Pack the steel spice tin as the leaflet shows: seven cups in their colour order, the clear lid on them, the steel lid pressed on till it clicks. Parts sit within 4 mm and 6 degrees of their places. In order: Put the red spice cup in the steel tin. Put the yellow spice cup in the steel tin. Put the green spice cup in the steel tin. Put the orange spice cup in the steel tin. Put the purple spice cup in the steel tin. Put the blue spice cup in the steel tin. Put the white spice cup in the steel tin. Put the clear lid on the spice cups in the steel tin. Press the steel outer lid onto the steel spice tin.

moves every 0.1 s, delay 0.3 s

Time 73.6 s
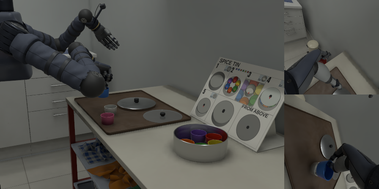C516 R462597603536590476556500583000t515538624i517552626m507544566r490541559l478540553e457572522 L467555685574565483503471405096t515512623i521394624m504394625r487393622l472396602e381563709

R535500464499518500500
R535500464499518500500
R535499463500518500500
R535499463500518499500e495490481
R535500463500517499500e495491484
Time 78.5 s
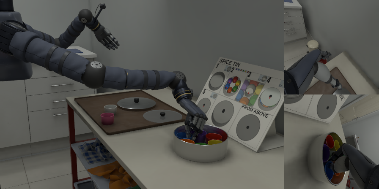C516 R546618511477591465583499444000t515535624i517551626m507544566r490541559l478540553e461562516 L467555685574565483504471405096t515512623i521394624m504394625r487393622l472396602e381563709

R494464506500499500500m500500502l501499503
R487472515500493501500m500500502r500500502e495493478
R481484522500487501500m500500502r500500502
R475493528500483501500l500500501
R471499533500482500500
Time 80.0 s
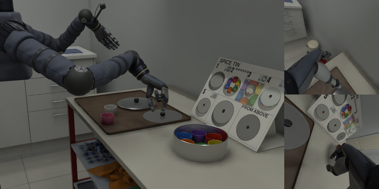C516 R514602548505590457600499509012t515528624i515566626m507544574r490540566l479539559e451563494 L467555685574565483504471405096t515512623i521394624m504394625r487393622l472396602e381563709

R470501534500482501500
R470501533500482500500e503503507
R470501533500482500500e504502509
R471501533500482501500
R471500534500483501500
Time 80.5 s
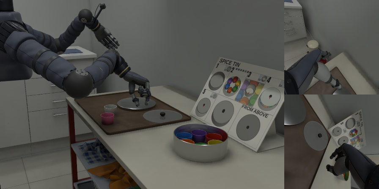C516 R498602567519590461591499542012t515528624i515566626m507544574r490540566l479539559e451565497 L467555685574565483504471404096t515512623i521394624m504394625r487393622l472396602e381563709

R470501534500483500500
R469503535500483500500
R468505535500483500500
R470508532500482500500
R474511528500482500500e502505513
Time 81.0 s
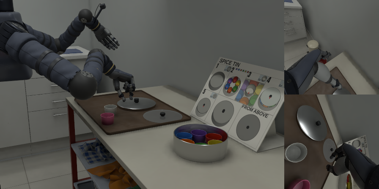C516 R482602586531590469572499570012t515528624i515566626m507544574r490540566l479539559e454569505 L467555685574565483504471404096t515512623i521394624m504394625r487393622l472396602e381563709

R481512520500485501500
R488511513500488501500
R494508506
R498503502500498500500
hold
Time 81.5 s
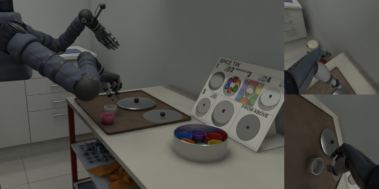C516 R470607601539590479549500587012t515528624i515566626m507544574r490540566l479539559e454572511 L467555685574565483504471405096t515512623i521394624m504394625r487393622l472396602e381563709

R500499500
hold
hold
hold
hold
R500508500t500504500i501494500
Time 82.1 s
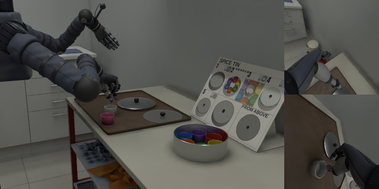C516 R468609602539590481543500590012t515528624i515566626m507544574r490540566l479539559e454573511 L467555685574565483504471405096t515512623i521394624m504394625r487393622l472396602e381563709

R500516500t500505500i501493500
R500518500t500505500i501493500
R500515500t500505500i500493500
R500509500t500505500i500493500
Rt500505500i501493499
Rt500505500
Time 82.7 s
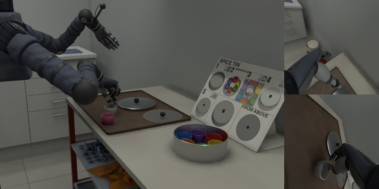C516 R468616602539590480544500590002t515534625i516558626m507544574r490540566l479539559e452576510 L467555685574565483504471405096t515512623i521394624m504394625r487393622l472396602e381563709

Rt500505500
Rt501504498i501495498
Rt501505498i501492498m500500497r500500497l500500498
hold
Rt500506498i501492498m500500497r500500497l501500497
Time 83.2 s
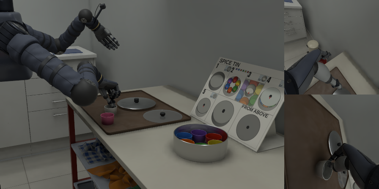C516 R468617603539590481544500590000t515539625i517553626m507544574r490540566l479539559e452576510 L467555685574565483504471405096t515512623i521394624m504394625r487393622l472396602e381563709

Rm500500497r500500497
R500498499i501494498m500500497l501501498
R500489499
R500479500m500500497r500501498l500501498
R499472501
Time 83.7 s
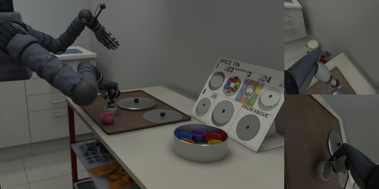C516 R468616603539590481544500590000t515537625i517550625m507544570r490540562l479539556e452576510 L467555685574565483504471405096t515512623i521394624m504394625r487393622l472396602e381563709

R499471500
R500481500e506490502
Re503494501
hold
hold
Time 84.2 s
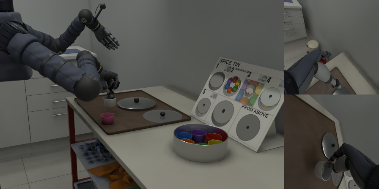C516 R468604602540590481544500590000t515537625i517550625m507544566r490541560l479540554e455571512 L467555685574565483504471405096t515512623i521394624m504394625r487393622l472396602e381563709

hold
R506494494500503500500
R513487486500506500500
R522483477501510499500
R528482470501512499500t501508498i500497499r499501499
R533485465500513500500
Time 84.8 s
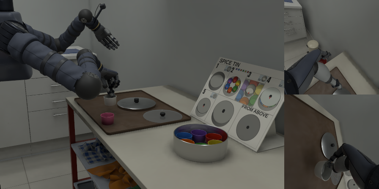C516 R469603601539590480545500589000t515537625i517550625m507544566r490541560l479540554e455570511 L467555685574565483504471405096t515512623i521394624m504394625r487393622l472396602e381563709

R536489463500514500500
R537494462500514499500
R537498462500513499500e492487476
R537500461500513499500
R538499461500513499500
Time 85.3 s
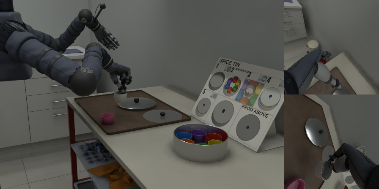C516 R485595585534590473564499577000t515537625i517550625m507544566r490542559l479541554e454564499 L467555685574565483503471405096t515512623i521394624m504394625r487393622l472396602e381563709

R538499461500513500500
R537499461500514500500
R537500462500514499500
R537500462500513499500
R537499461501513499500e499493496
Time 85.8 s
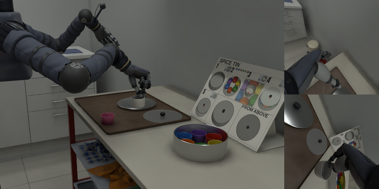C516 R505594563527590465581498559000t515537625i517551625m507544566r490542559l479541554e449558489 L467555685574565483504471405096t515512623i521394624m504394625r487393622l472396602e381563709

R538499461501513499500e501493498
R537499461500513499500
R537499462500513499500
R538499462500513499500
R538500462500513498500
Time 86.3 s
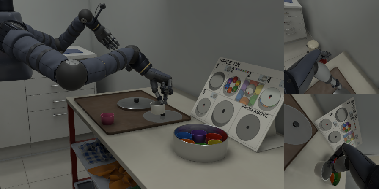C516 R526594541518590460593497536000t515537625i517551625m507544566r490542559l479541554e448555486 L467555685574565483504471404096t515512623i521394624m504394625r487393622l472396602e381563709

R537501462500513498500
R536504462500513499500
R534510466500512499500
R529516471500512499500
R521516480499510499500
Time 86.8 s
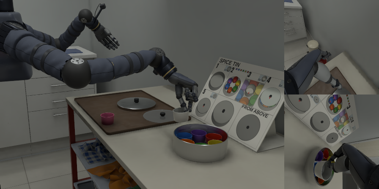C516 R548595517507590457600496509000t515537625i517551625m507544566r490542559l479541554e453555493 L467555685574565483504471404096t515512623i521394624m504394625r487393622l472396602e381563709

R513515488499507499500
R506508496499504498500
R501502500
hold
hold
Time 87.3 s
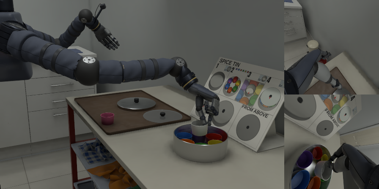C516 R559603505499590456599496490000t515537625i517551625m507544566r490542559l479541554e459556504 L467555685574565483504471404096t515512623i521394624m504394625r487393622l472396602e381563709

hold
R500507500501499500500
R500514500
R499517500
R500516500e500502503
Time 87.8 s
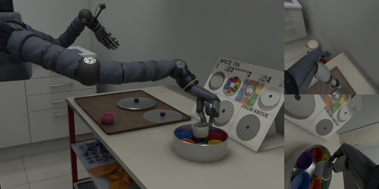C516 R559603505500590456599495490000t515537625i517551625m507544566r490542559l479541554e459556504 L467555685574565483504471404096t515512623i521394624m504394625r487393622l472396602e381563709

R500515500
R500514500
R499514500
R500511500
R500507500
